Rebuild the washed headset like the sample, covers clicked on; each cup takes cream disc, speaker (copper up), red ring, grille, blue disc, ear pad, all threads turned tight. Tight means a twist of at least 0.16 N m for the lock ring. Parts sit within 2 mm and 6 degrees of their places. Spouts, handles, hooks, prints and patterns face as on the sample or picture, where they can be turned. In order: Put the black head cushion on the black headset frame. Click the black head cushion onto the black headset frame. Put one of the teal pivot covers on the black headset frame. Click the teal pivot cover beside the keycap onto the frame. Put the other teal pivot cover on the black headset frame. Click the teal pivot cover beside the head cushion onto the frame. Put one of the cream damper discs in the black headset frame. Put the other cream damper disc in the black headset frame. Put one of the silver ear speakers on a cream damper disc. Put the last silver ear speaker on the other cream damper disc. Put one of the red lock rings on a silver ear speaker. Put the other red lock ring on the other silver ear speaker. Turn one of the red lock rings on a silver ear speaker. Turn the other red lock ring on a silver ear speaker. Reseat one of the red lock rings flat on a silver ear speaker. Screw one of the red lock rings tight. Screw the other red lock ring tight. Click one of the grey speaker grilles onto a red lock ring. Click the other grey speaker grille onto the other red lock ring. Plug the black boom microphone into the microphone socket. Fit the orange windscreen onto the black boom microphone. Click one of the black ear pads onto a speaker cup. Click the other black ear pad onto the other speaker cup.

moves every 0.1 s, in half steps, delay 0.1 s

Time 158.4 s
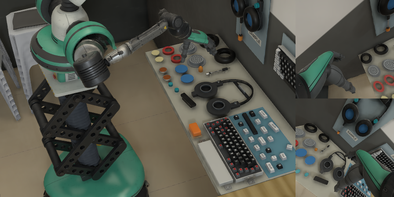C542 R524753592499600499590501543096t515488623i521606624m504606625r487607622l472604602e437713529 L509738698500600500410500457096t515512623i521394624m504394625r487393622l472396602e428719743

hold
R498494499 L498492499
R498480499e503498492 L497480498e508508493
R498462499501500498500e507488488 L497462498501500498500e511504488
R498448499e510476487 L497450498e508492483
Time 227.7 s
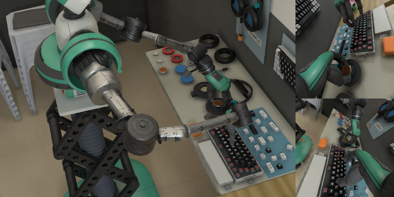C542 R548792523498600500505500600064t515507625i524586626m507586626r490540566l478539559e475730471 L544802577500600499421500562034t515479624i523430625m506430625r490459558l479459553e462757649

hold
hold
Lt500496500i500502500m500502500
L500498500t500501500i500501500m500501500
Li500499500m500499500
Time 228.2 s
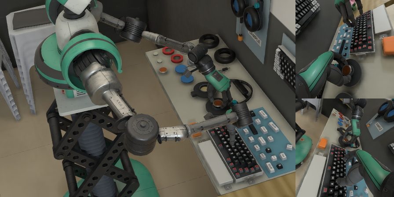C542 R548792523498600500505500600064t515507625i524586626m507586626r490540566l478539559e475730471 L544802577500600499421500562035t515480625i524430625m506430626r490459558l479459553e462757649

L500498500t500501500i500498500m500498500
Lt500501500i500497500m500497500
Lt500503500i500497500m500497500
Lt500502500i500497500m500496500r500500502l500500502
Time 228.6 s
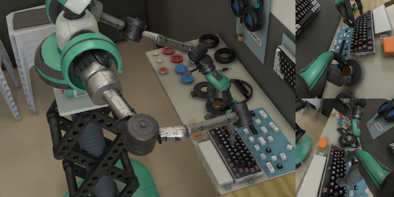C542 R548792523498600500505500600064t515507625i524586626m507586626r490540566l478539559e475730471 L544802577500600499421500562040t515482625i524427625m506427626r490459558l479459553e462756649

Li500497500r500501504
L500496500l501502503
L499478502l501502503
L492460507i500499500m500498500r500500502l501501503
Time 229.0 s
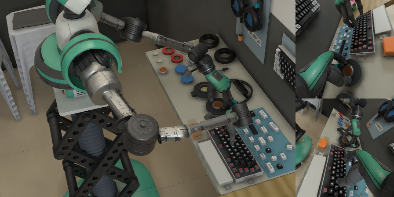C542 R548792523498600500505500600064t515507625i524586626m507586626r490540566l478539559e475730471 L544801577500600499421500562044t515483625i524424625m506424626r490460561l479461555e462756649

L467464540i500499500r500500502l500500502
L438480578r500500502l500500502
L420494602500500500500r500500502
L413498608r500500502l500500502
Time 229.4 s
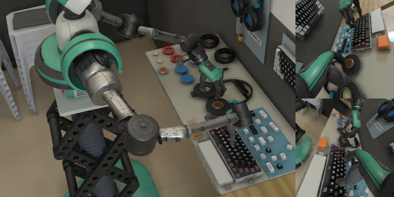C542 R548792523498600501505500600064t515507625i524586626m507586626r490540566l478539559e475730471 L533795590501600499421501562046t515483625i524423625m506422626r490460564l479461558e454759664

L413500608r500500502
L415502606
L415502606e405478596
L415502606
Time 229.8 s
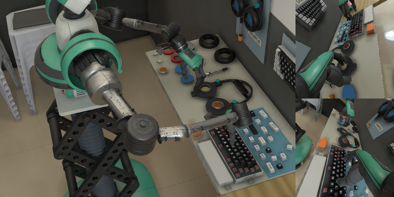C542 R548792523498600501505500600064t515507625i524586626m507586626r490540566l478539559e475730471 L518795610501600499421501562046t515483625i524423625m506422626r490460566l478461560e440760680

L415500606
L415500606
L415502606
L421508598
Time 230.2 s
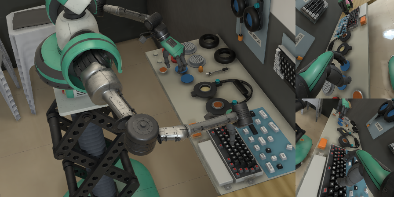C542 R548792523498600501505500600064t515507625i524586626m507586626r490540566l478539559e475730471 L498795634501600499421501562046t515483625i524423625m506422626r490460566l478461560e412746701

L441524571
L467540540
L487536518
L498524506
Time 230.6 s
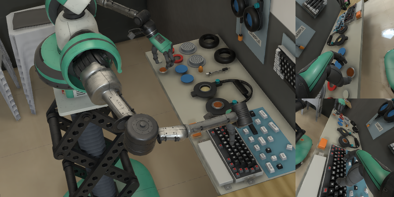C542 R548792523498600500505500600064t515507625i524586626m507586626r490540566l478539559e475730470 L490801644501600499421501562046t515483625i524423625m506422626r490460566l478461560e402738705

hold
hold
hold
hold
hold
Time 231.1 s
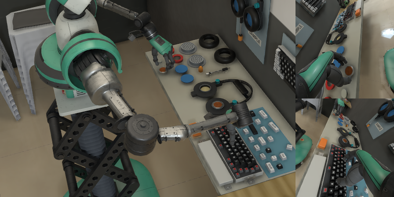C542 R548792523498600500505500600064t515507625i524586626m507586626r490540566l478539559e475730470 L490803645500600500421501562046t515483625i524423625m506422626r490460566l478461560e402739705

L500510500
L499518502
L499524502
L499522502t500497500i500503500m500504500
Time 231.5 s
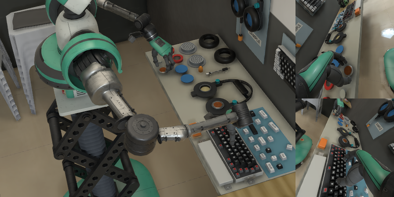C542 R548792523498600500505500600064t515507625i524586626m507586626r490540566l478539559e475730470 L490806645500600500421500562046t515483625i524423625m506422626r490460566l478461560e402740704

L500514500t500494500i500505500m500506500
L500506500i500505500m500506500
Lt500495500i500505500m500506500
Lt501500500i500505500m500506500
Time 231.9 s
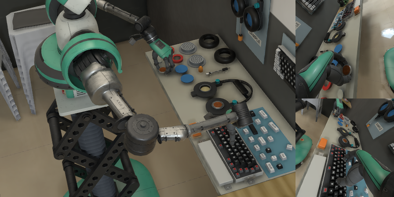C542 R548792523498600500505500600064t515507625i524586626m507586626r490540566l478539559e475730470 L490808645500600499421501562037t515480625i524427625m506428626r490460566l478461560e402741704

Lt501497499i500501500m500502499
L500502500500500500500t501491498i500502499m500502498r500500498l500499498
Lr500500497l501500497
Lt500490498i499503499m500503499l501499497
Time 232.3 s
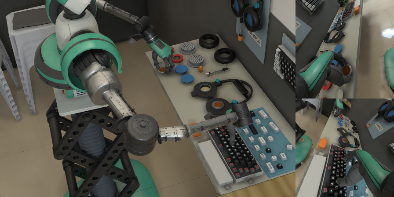C542 R548792523498600500505500600064t515507625i524586626m507586626r490540566l478539559e475730470 L490808645501600499421501562035t515479624i524429625m506429625r490460565l478461559e402741704

L500500500t500492499r500500497l501499497
Lr500500497
L500498500m500504499r500500497l500500498
L500482500r500500497l500500498
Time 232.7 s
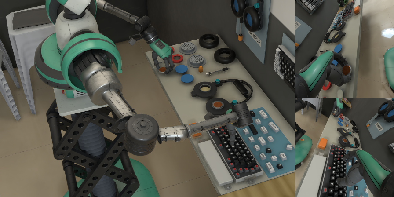C542 R548792523498600500505500600064t515507625i524586626m507586626r490540566l478539559e475730471 L490808645500600500421501562035t515478624i523428625m506429625r490460561l479460555e402741704

L503462500
L514444488
L530438470r500499499l500499499
L558458446
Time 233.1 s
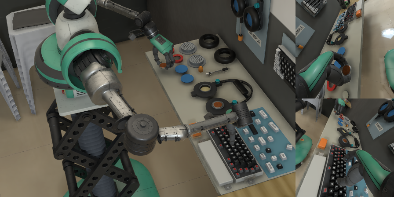C542 R548792523498600500505500600064t515507625i524586626m507586626r490540566l478539559e475730470 L493798642501600499421501562035t515478624i523428625m506429625r490460559l479460553e405740704

L580484428
L590498418t500492499r499499499l500500499e607566445
L591500416
L590498418
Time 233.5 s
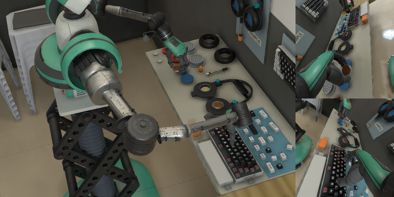C542 R548792523498600500505500600064t515507625i524586626m507586626r490540566l478539559e475730470 L508796628500600499421500562035t515478624i523428625m506429625r490458558l478459552e420751697

L588500416
L589500419
L584502423
L561516443
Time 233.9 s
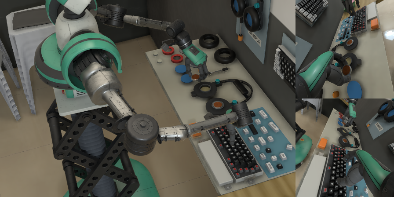C542 R548792523498600500505500600064t515507625i524586626m507586626r490540566l478539559e475730471 L529796609499600499422500562035t515478625i523428625m506429625r490458558l478459552e445758677

L537528468
L514526488
L504514498
hold
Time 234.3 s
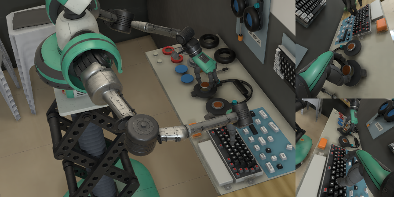C542 R548792523498600500505500600064t515507625i524586626m507586626r490540566l478539559e475730470 L534800604500600500422500562035t515478625i523428625m506429625r490458558l478459552e449759672

L499504502
hold
hold
hold
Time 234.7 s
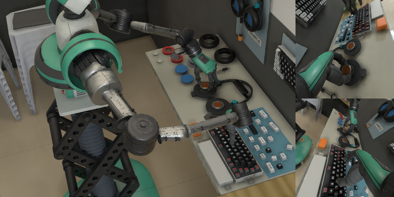C542 R548792523498600500505500600064t515507625i524586626m507586626r490540566l478539559e475730471 L534801605500600499421501562035t515478625i523428625m506429625r490458558l478459552e448759672

L500500500
L500504500t499492499i500504500
L500508500499498502500
L500510500
L500510500
L500498500
